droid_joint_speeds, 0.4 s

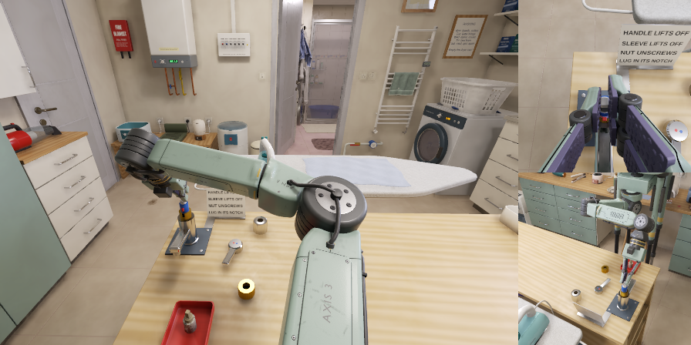R joints 23 107 -80 97 -110 88 75, 826 235 185, 64 -1 -77, 0 -100 1, 7. Torso joints 607. Camera 247 2 546, 89 2 -45, 2 -100 0

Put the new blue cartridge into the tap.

[0.01, -0.03, -0.03, 0.03, -0.03, -0.02, 0.03, 1.00, 0.000]
